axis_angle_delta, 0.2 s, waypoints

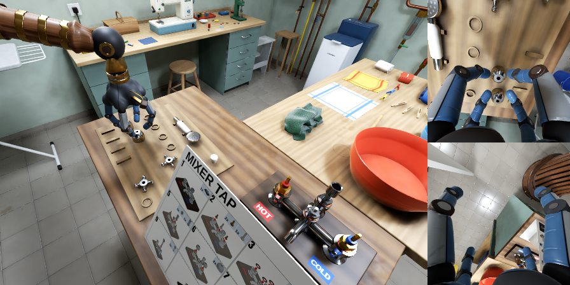R 558 -415 323, 0 0 -100, 0 100 0, 195, tips 0 -110 179, 109 0 179, 0 109 179, -109 0 179. L 424 662 77, 0 0 -100, -35 -94 0, 58, tips 0 39 179, 39 0 179, 0 -38 179, -39 0 179. Base. Camera 439 43 569, 32 62 -71, 91 -41 4

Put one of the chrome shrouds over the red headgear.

right position: 0.0 0.0 0.0; rotation: 0.88 -0.48 0.00 0.1; middle: 0.0 0.0 0.0
left position: 0.0 -0.2 -0.2; rotation: 0.19 0.15 0.97 0.2; gripper: 5.8; thumb: 0.0 0.0 0.0; index: 0.1 0.0 0.0; middle: 0.0 0.0 0.0; ring: 0.0 0.0 0.0
base: 0.0 0.0 0.0
